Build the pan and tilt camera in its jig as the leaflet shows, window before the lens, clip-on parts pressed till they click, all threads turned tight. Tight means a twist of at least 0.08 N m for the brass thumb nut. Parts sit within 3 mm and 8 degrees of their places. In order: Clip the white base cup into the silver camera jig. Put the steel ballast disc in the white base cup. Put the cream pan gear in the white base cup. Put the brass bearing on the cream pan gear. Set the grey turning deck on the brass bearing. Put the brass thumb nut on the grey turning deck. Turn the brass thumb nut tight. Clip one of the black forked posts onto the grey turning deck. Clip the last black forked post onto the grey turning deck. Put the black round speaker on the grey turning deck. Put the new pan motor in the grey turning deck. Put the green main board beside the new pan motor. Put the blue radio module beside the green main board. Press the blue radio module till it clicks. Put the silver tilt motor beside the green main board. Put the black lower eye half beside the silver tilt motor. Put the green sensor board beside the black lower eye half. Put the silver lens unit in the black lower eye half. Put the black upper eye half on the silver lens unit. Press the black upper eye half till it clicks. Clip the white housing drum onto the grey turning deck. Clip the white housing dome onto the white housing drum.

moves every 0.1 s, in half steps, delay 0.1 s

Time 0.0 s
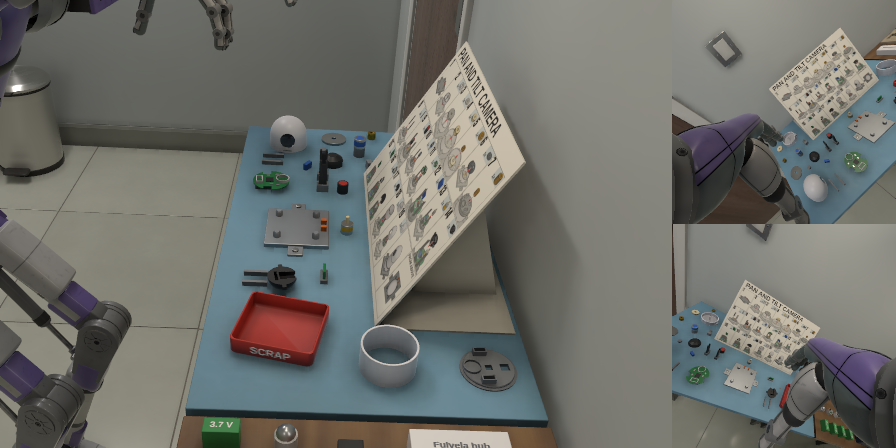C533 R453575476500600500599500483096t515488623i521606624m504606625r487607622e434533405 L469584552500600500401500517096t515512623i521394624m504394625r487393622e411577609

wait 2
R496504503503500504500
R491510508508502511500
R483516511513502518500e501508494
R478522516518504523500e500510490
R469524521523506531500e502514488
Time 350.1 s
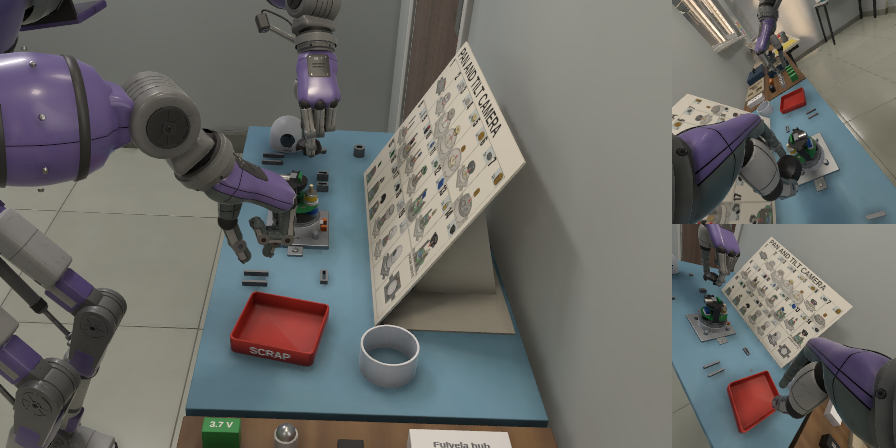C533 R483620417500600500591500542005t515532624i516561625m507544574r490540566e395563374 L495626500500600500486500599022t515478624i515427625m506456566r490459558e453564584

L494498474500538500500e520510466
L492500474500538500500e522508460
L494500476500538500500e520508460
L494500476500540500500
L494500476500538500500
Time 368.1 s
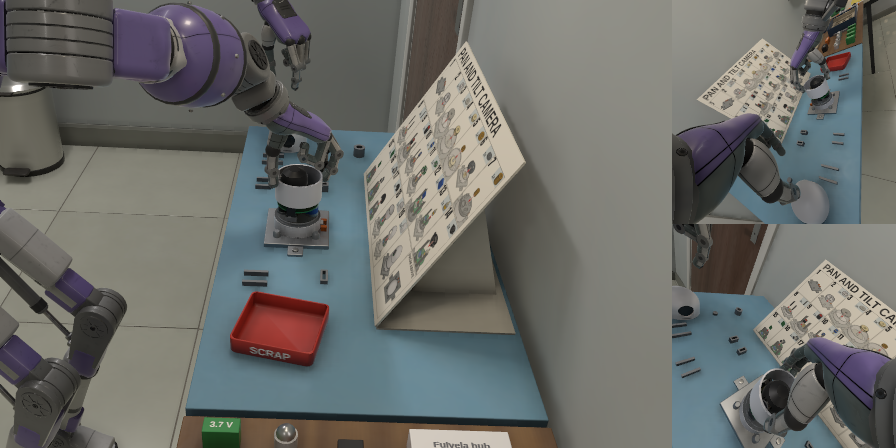C533 R492632484499600502590500543066t515506625i524586626m506586625r490543556e438557410 L481620551500600500429500571030t515485625i515422626m506457574r490460566e409573618

R500510500
R500512498
R500512500
R500512500
R500512500
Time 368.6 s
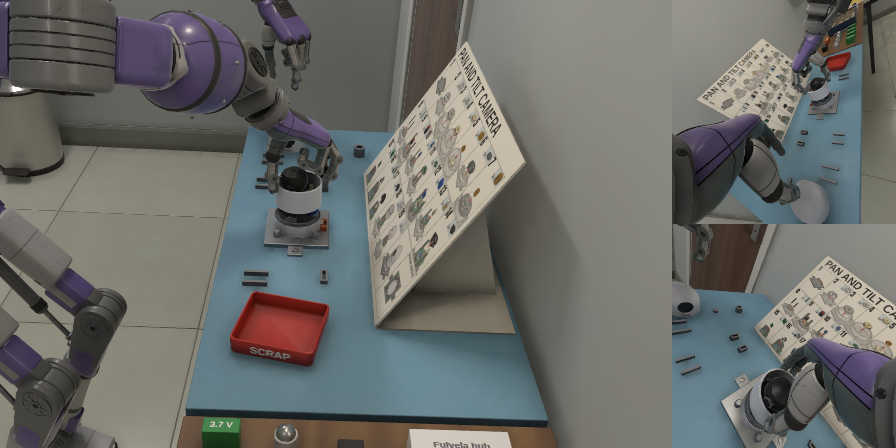C533 R492635484499600502590500543066t515506625i524586626m506586625r490543556e438558410 L481620551500600500429500571030t515485625i515422626m506457574r490460566e409573618

R500512500
R500510500
R500510500
R500512500
R500512500
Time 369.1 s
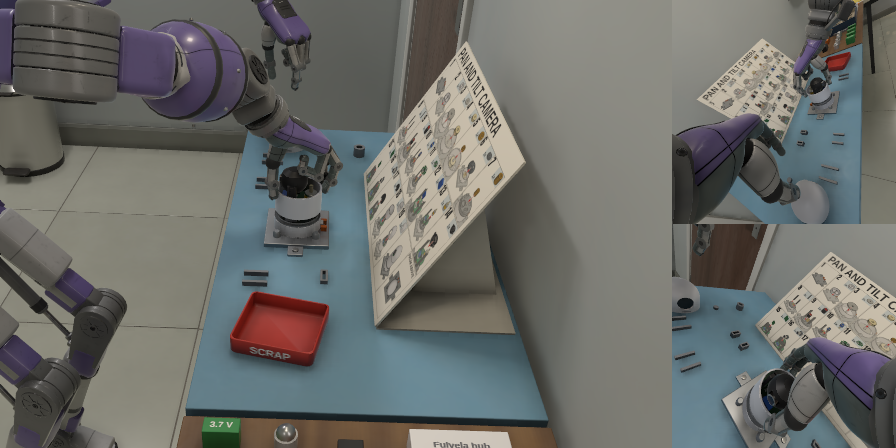C533 R492638484499600502590500543066t515506625i524586626m506586625r490543556e439560410 L481620551500600500429500571030t515485625i515422626m506457574r490460566e409573618

R500512500
R500512500
R500508500
R500504500
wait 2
R500508500
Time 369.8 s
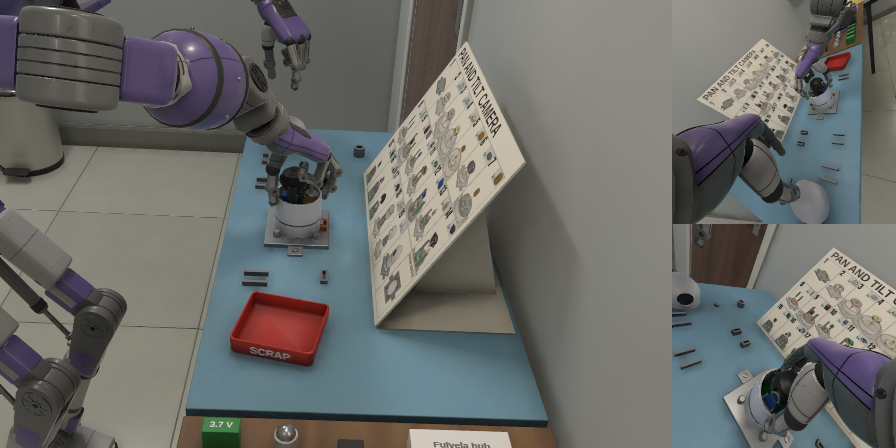C533 R492640484499600502590500543066t515505625i524586626m506586625r490543556e439562410 L481620551500600500429500571030t515485625i515422626m506457574r490460566e409573618

R500512500
R498514500
R498518500
R500522498
R500524498t502531496i499486499m500486498
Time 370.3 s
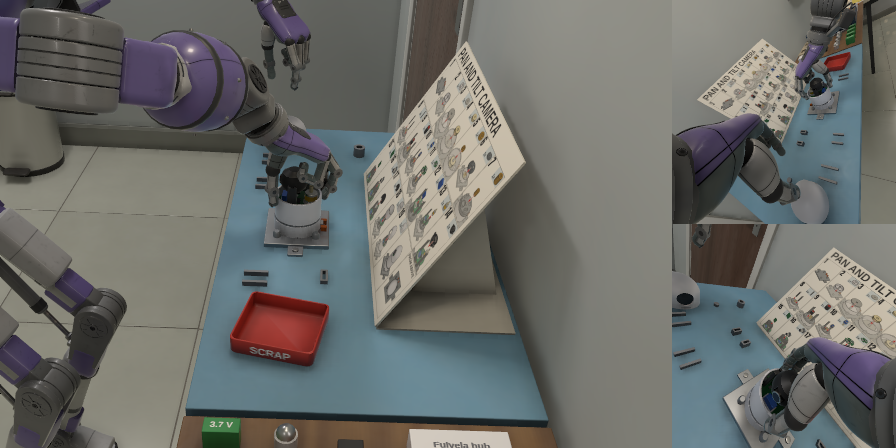C533 R492641484500600502590500543066t515505625i524586625m506585625r490543556e439563410 L481620551500600500429500571030t515485625i515422626m506457574r490460566e409573618

R498526498
R498524498
hold
hold
R498512498
R498506498e502492504
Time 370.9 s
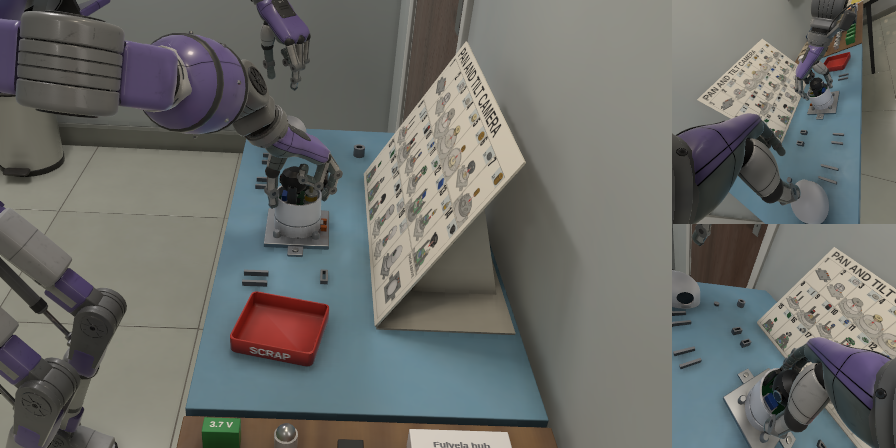C533 R492641484500600502590499543065t515505624i524585625m506585624r490543556e439564410 L481620551500600500429500571030t515485625i515422626m506457574r490460566e409573618

R500506498500496502500e500492502
R500506500500492502500
R500506500500490502500
R498506500498490500500
R498506500498492500500
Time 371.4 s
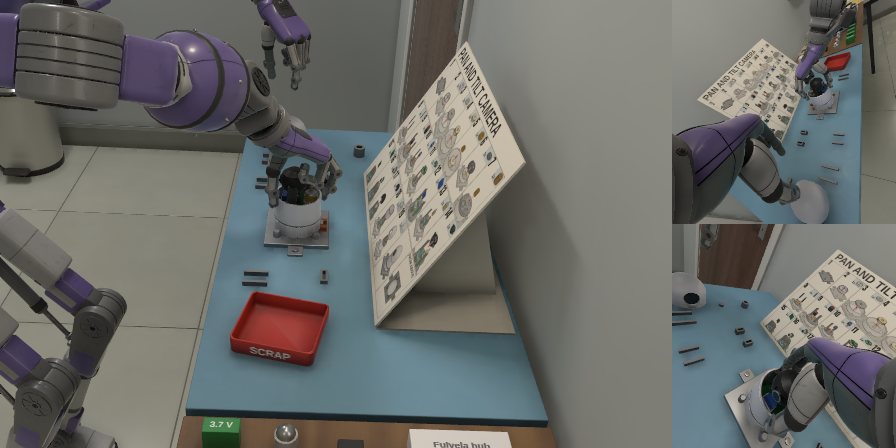C533 R492641484499600502587500548066t516505624i524586625m506585625r490543556e439562411 L481620551500600500429500571030t515485625i515422626m506457574r490460566e409573618

hold
R500506498500496502500
Rt500531496
hold
hold
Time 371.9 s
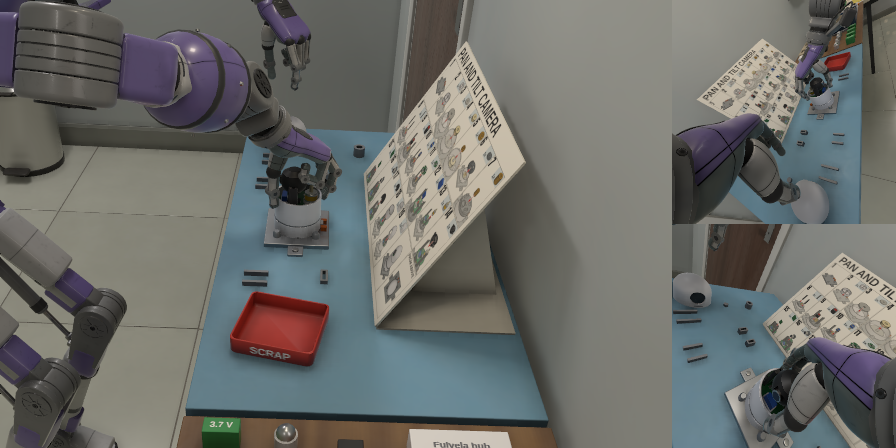C533 R492641484499600502586500551065t516505624i524586625m506585625r490543556e439562410 L481620552500600500429500571030t515485625i515422626m506457574r490460566e409573618

Li500499500m500500501
Lt500506500i502492501m500499511
Rt499531496 Lt500516501i505482501m499487534
Lt500523499i506480500m499456547
Lt501521498i506482498m501443536
Lm501459514
Li502495499m501476501
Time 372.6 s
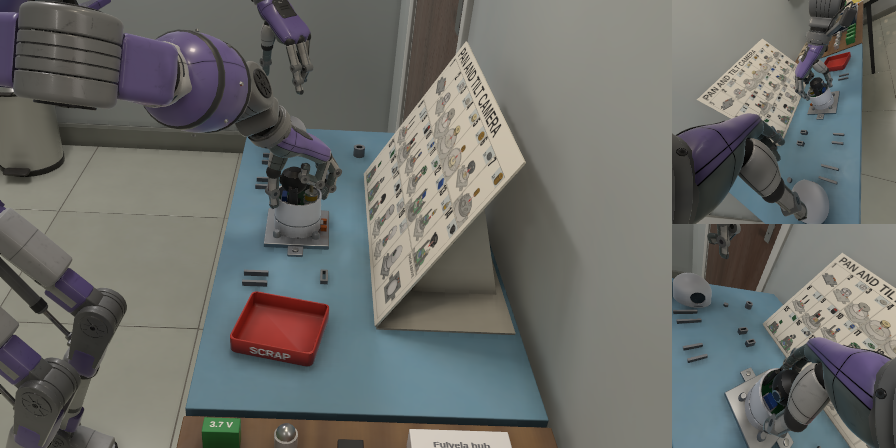C533 R492641484499600502586500551065t515505624i524586625m506585625r490543556e439562410 L481620552500600500429500571092t515510624i522397625m506409626r490460566e409573618

hold
hold
hold
R500504500t499516500i499493500m500493500 L502504502500494500500t499492502i501505501m500505500
R500500500t501500500i500499500m500499500 L502510504500490500500i501504501m500505500
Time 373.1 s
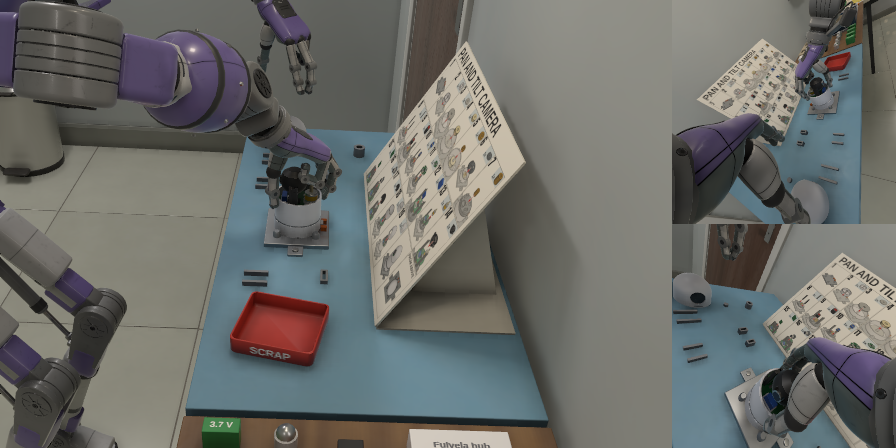C533 R492641484499600502586500551065t515505624i524586625m506585625r490543556e439562410 L481620551500600500429500571096t516512623i523396625m506394625r490460566e409573618

Rt500499500i500501500m500501500 L504516508500482500500t500494501i500502500m500505500
Rt500499500i500502500m500502500 L504522510500476500500m500504500
Rt500499500i500502500m500502500 L506528514498470500500
Rt500498500i500503500m500503500 L506532516498466500500i501495498
R500492500t500494500i500508500m500508500r500499504 L506534516500462500500t500495501i501494498m500502500
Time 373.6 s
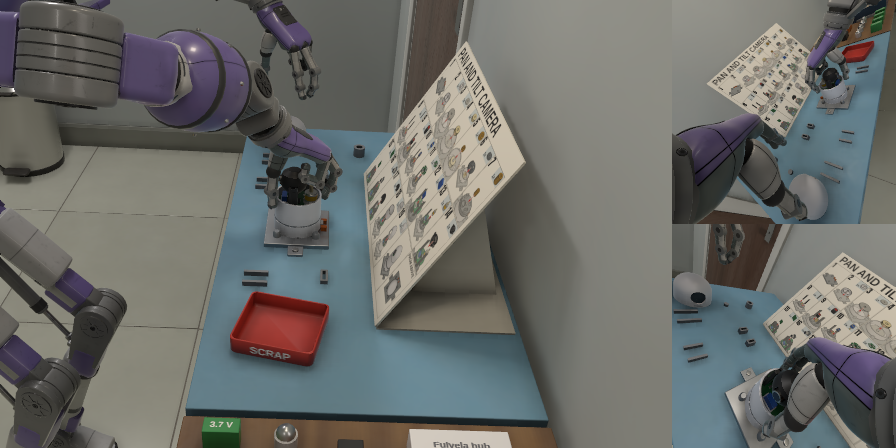C533 R492641484499600501586500551071t516502624i524588625m505588625r490543556e439561411 L482624554500600500418500557086t515504624i523405627m506401625r490460566e408574618

R500482500t500496500r500499505 L506532514500464500500t499500500i501493498m500501500
R500462500m501505500r500499505 L506530512500468500500t500501500i500497498
R500442500r500499505 L504526510500474500500i500498499
R500418496r500499505e480448490 L504522508502482500500i500498499
R498408486r500499504e474444486 L502520506502488500500
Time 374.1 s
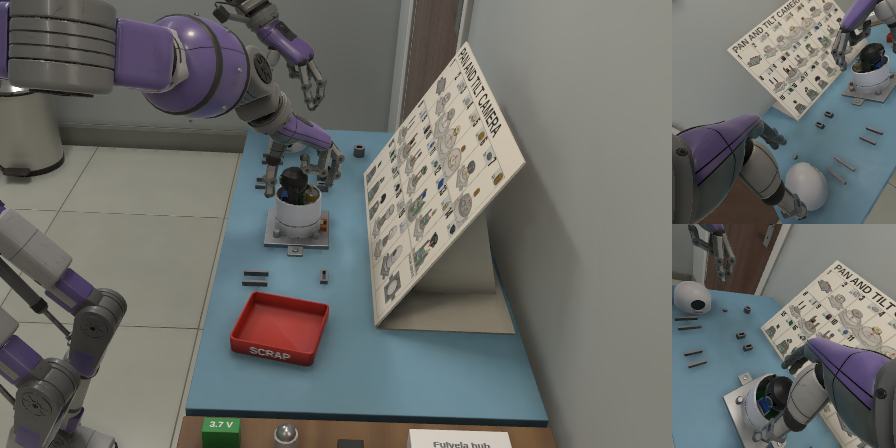C533 R492632484499600501586500551083t515497624i524596625m506596625r490541563e437554409 L484633557500600499404500529085t515504625i523405627m506402625r490460566e408575618

R492434452500502500500e460460460 L500518504
R486470416500504500500e450486438 L500514502t500499500i500492498
R484494394500504500500e442504426 L500508500t500494501i500494499m500503500r500500499
R484500390498504500500e438510428 Lt500491501i500498499m500504500r500500497
R484500392498504500500e436508436 Lt500492501m500504500
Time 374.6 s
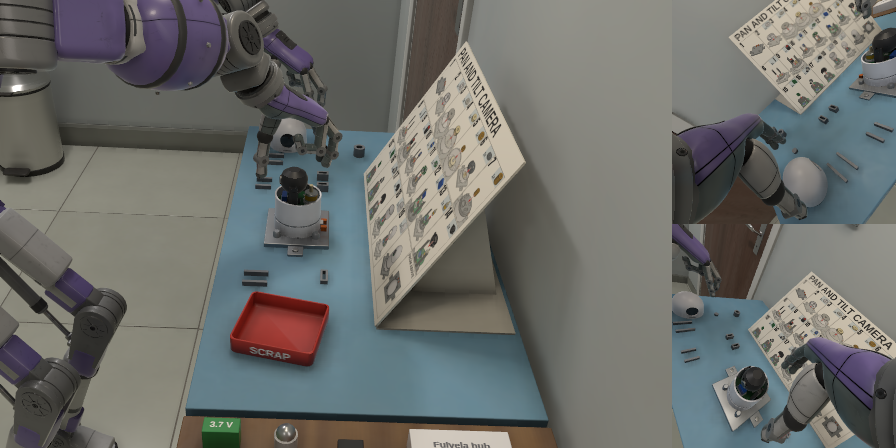C533 R490621469499600501587500549084t516497624i524596625m506596625r490540566e427550398 L484636558500600500403500526086t515502625i523400626m506403625r490460566e409575618

R484500392498504500500e434518438 L500500500t500505499i500502499m500497500r500500501
R484498392500504500500e430532438 Li501500499r500500503
R484500392500506502500e430536444 Li501500500
R484500392
R484498394498504500500 Li500501500
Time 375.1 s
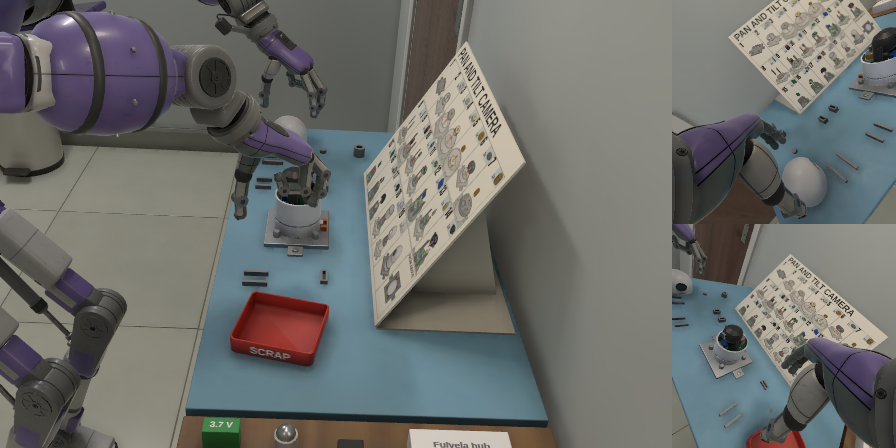C533 R486620438499600501589500545084t516497624i524596625m506596625r490540566e406557379 L484636558500600500403500526087t515503624i524401626m506402625r490460566e409575618

R486500406498504500500
R490500422498504500500
R494500444
R494498460
R496500480
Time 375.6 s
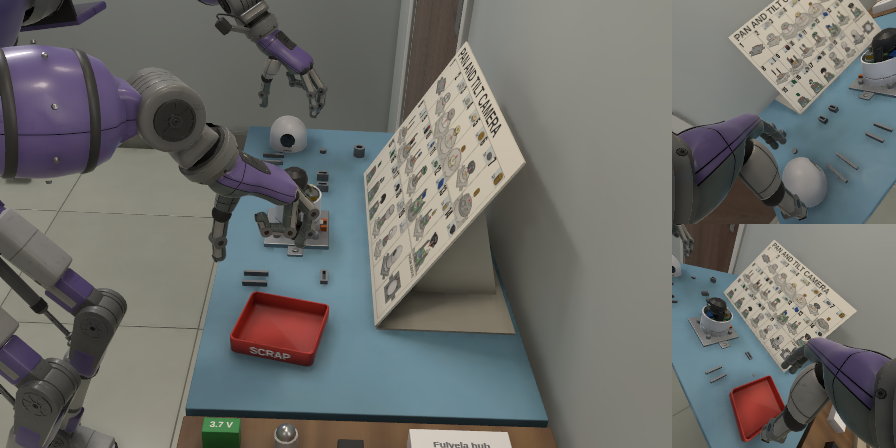C533 R483620418500600500590500543084t516497624i524596625m506596625r490540566e395562374 L484636558500600500403500526086t515504624i524402625m506402625r490460566e409575618

hold
hold
hold
L500512500
L500524500
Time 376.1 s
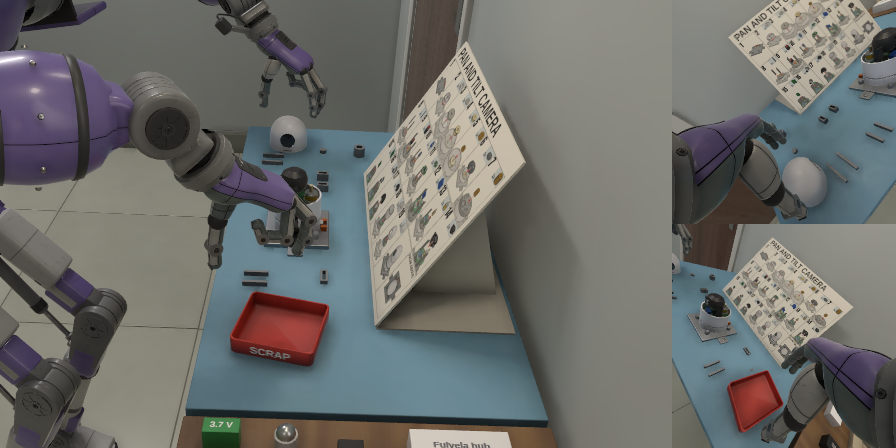C533 R483620416500600500590500543084t516497624i524596625m506596625r490540566e394562374 L484637558500600500403500526086t515504624i524402625m506402625r490460566e409575618

L500536500
L500542500
L498544498
L498540498
L500528500
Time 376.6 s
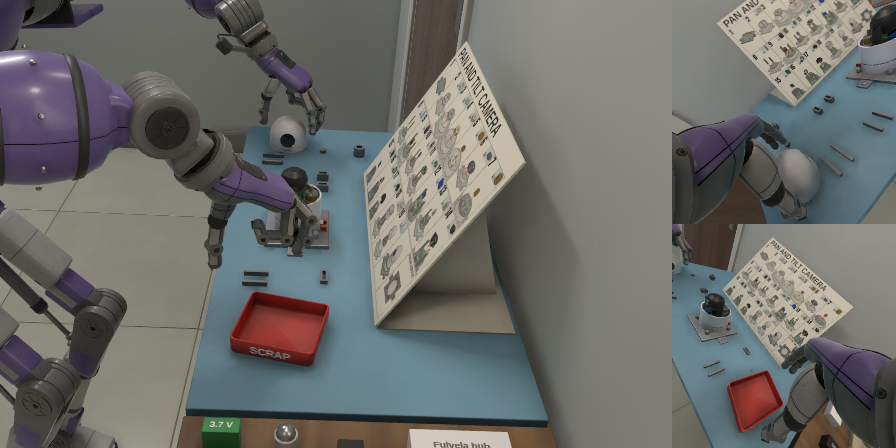C533 R483620416500600500590500543084t516497624i524596625m506596625r490540566e395562374 L484647558500600500403500526086t515504624i524402625m506402625r490460566e411576617

L500520500498502500500
L500514500
L500510500
hold
L500502500
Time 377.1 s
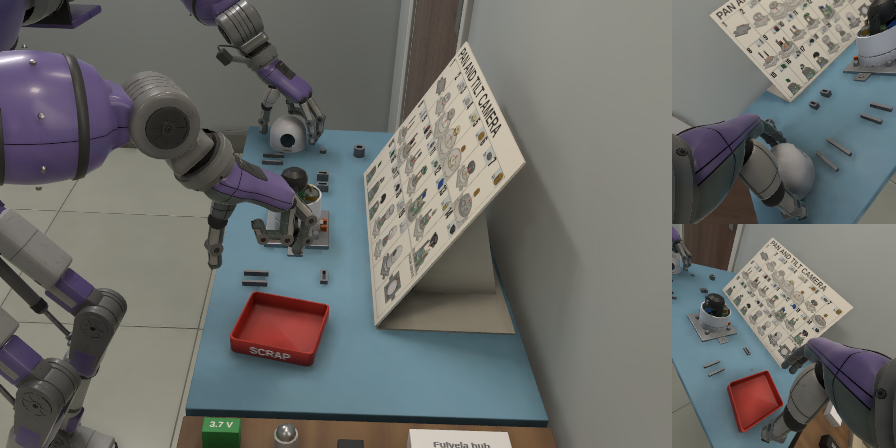C533 R483620416500600500590500543084t516497624i524596625m506596625r490540566e395562374 L484651558500600499404500527086t515504624i524402625m506402625r490460566e412577617

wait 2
Lt500497500i500503500m500503500
Lt500495500i500505500m500505500
Lt500495500i500505500m500505500
Lt500495500i500505500m500505500
Lt500495500i500505500m500505500
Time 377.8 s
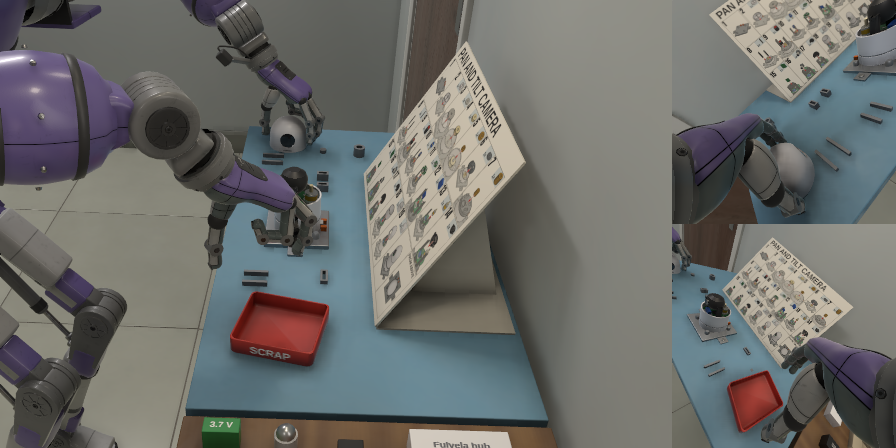C533 R483620416500600500590500543084t516497624i524596625m506596625r490540566e395562374 L484651558500600499404500526075t515498624i524409625m506408625r490460566e412577617

Lt500495500i500505500m500505500
Lt500495500i500505500m500505500
Lt500495500i500505500m500505500
Li500502500m500502500
Lt500484499i499507500m500506499r500500498
Lt501473497i499512499m500511498r500500497
Lt502470496i499514499m500514497r500500497
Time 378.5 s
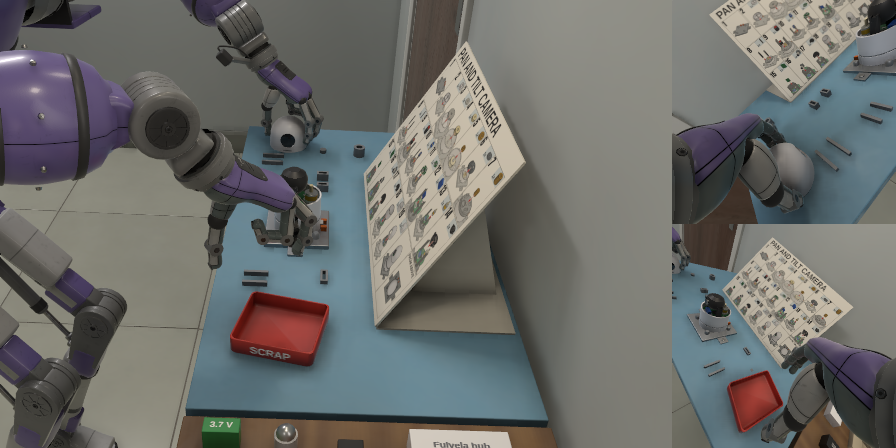C533 R483620416500600500590500543084t516497624i524596625m506596625r490540566e395562374 L484651558500600499404500526063t515492624i524414625m506413625r490460565e412577617

Lt502469495i499517499m500516497r500500497
Lm500516497r500500497
Lr500500497
Lr500500497
hold
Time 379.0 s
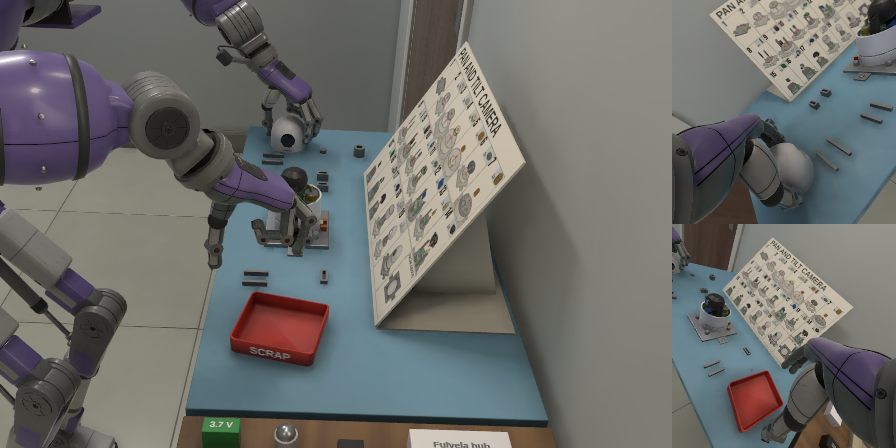C533 R483620416500600500590500543084t516497624i524596625m506596625r490540566e395562374 L484651558500600499404500526061t515491624i524415625m506414625r490460560e412577617

L500498500r500499497
L500486500
L500472498
L502460488502508498500r500499499
L502452472502518500500
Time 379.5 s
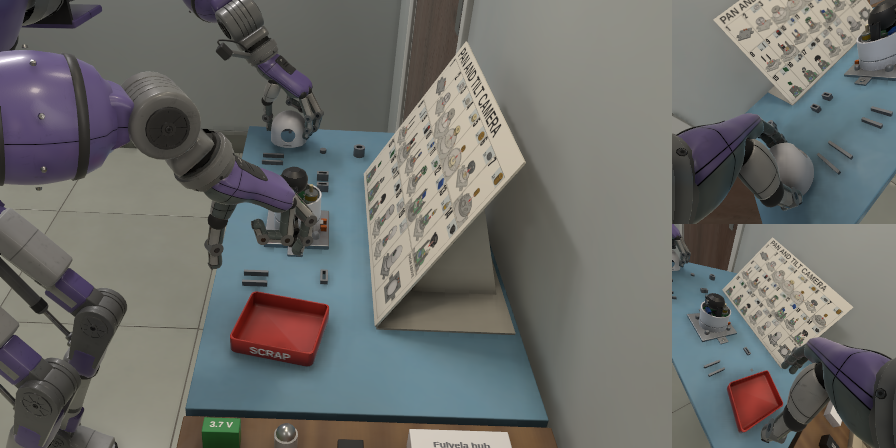C533 R483620416500600500590500543084t516497624i524596625m506596625r490540566e395562374 L484647558500600499404500527061t515491624i524415625m506414625r490459557e411576617

L504454454500528500500
L506464444500534500500r500499499
Re500500502 L508470438500536500500e542480484
L508470438500538500500
L508472440500536500500
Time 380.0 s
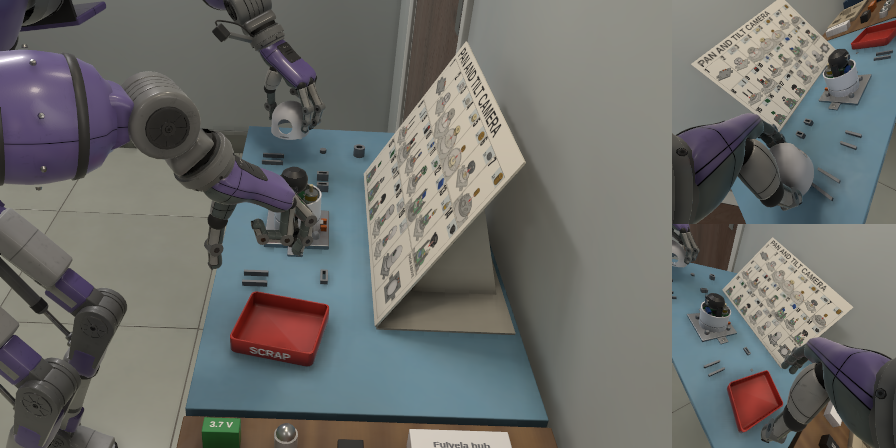C533 R483620416500600500590500543084t516497624i524596625m506596625r490540566e395562374 L485637545500600500414500552061t515491624i524415625m506414625r490457556e417574615

L506472438500538500500
L506470436500538500500
L506470438498538500500
L506472440498536500500
L508472440500536500500
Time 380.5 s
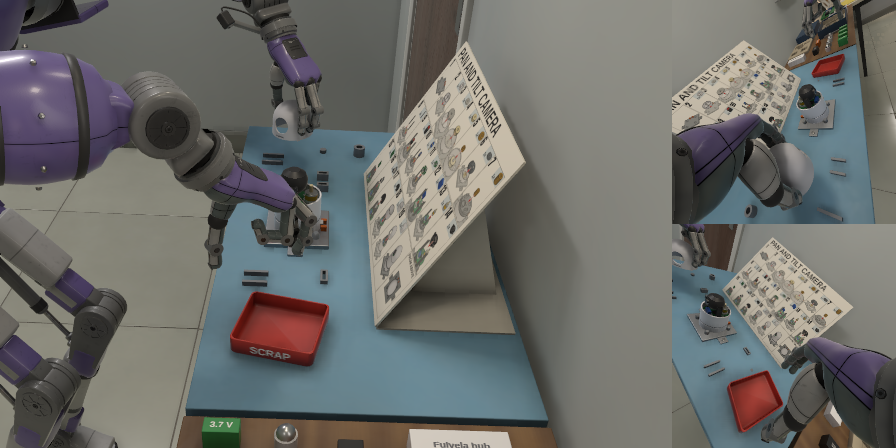C533 R483620416500600500590500543084t516497624i524596625m506596625r490540566e395562374 L487629527500600500439500579061t515491624i524415625m506414625r490457555e431568607

L506470436500538500500
L506470436500538500500e550478454
L506472440500538500500
L508472438500538500500
L508478438498538500500
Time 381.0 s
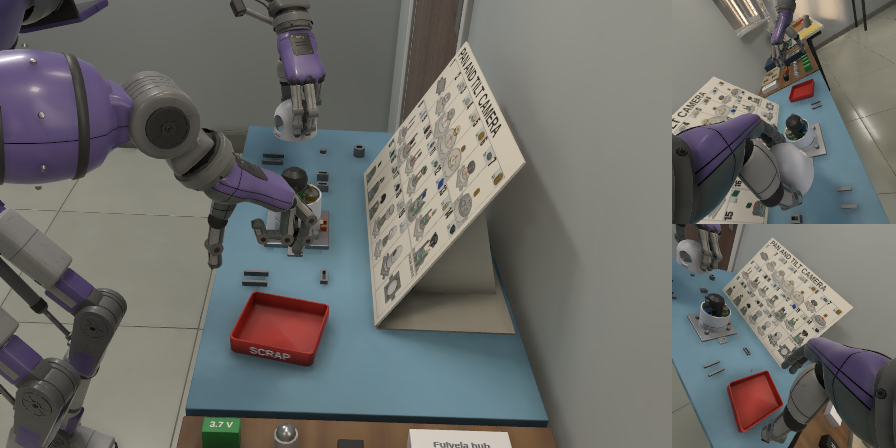C533 R483620416500600500590500543084t516497624i524596625m506596625r490540566e395562374 L489622513500600500466500594061t515491624i524415625m506414625r490457555e441564599

L506484438498536500500t503470495
L506490438500538500500
L506496438500538500500
L508500438500538498500e542506434
L506500440500536498500e536502434
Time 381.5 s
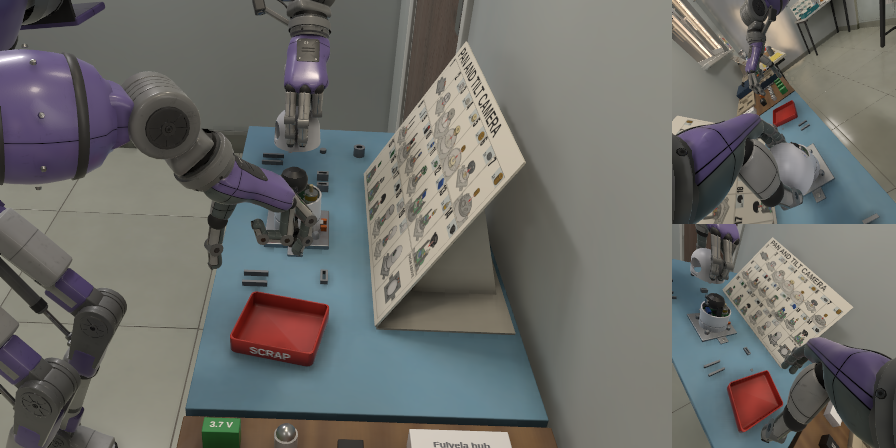C533 R483620416500600500590500543084t516497624i524596625m506596625r490540566e395562374 L491619495500600500503500600061t516491624i524415625m506415625r490457555e455565581

L504502448500530500500
L504502458498524500500
L504506470500518500500
L504506480500514498500
L502510490
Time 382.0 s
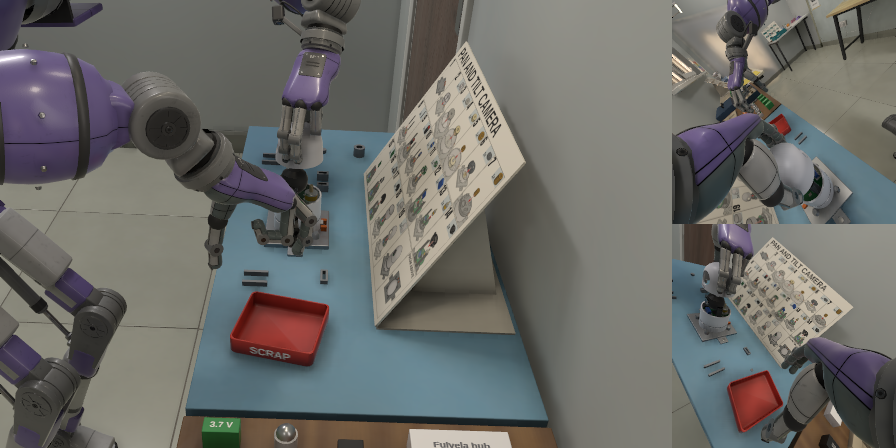C533 R483620416500600500590500543084t516497624i524596625m506596625r490540566e395562374 L492620485500600499524500597061t516491624i524415625m506415625r490457555e461567569

L500512496
L500508500500500500500
hold
hold
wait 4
L500508498502504504500
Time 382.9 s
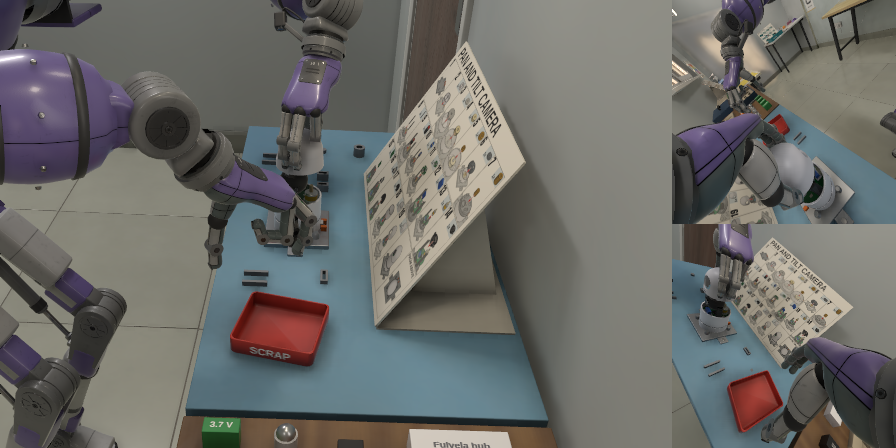C533 R483620416500600500590500543084t516497624i524596625m506596625r490540566e395562374 L492621484501600499525501597061t516491624i524415625m506415625r490457555e461568569

L500516496506506506500
L500532496504506504500
L500542498
L500540502500500498500
L500530502500500496500e500506502
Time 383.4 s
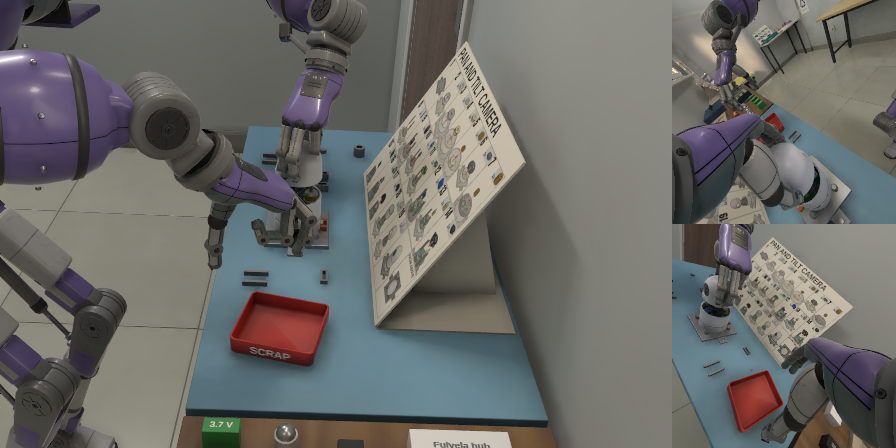C533 R483620416500600500590500543084t516497624i524596625m506596625r490540566e395562374 L492628484498600502528499596062t516492624i524415625m506414625r490457555e462573566

L500522500498500492500
L500514498498500492500
L500510500
L498510500t500468495m500515498
hold
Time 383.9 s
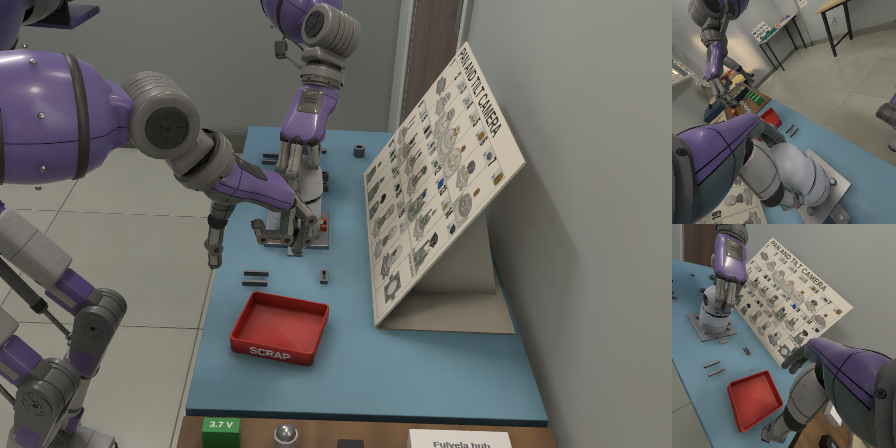C533 R483620416500600500590500543084t516497624i524596625m506596625r490540566e395562374 L492633484503600501528498596063t517492624i524415626m506414625r490457555e462573567

L496502502
L496500502
L496502502
L500502500500500504500
L502502500502500510500
